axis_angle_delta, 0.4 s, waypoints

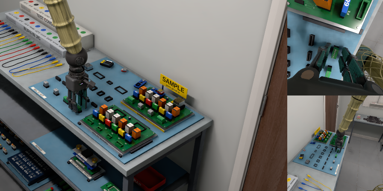R 619 -353 41, -1 0 -100, -100 6 1, 35. Base. Camera -365 -1565 1147, 63 54 -56, 68 -73 6

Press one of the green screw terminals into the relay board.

position: 0.0 0.0 -0.1; rotation: -0.01 -0.03 1.00 0.5; gripper: 0.0
base: 0.0 0.0 0.0
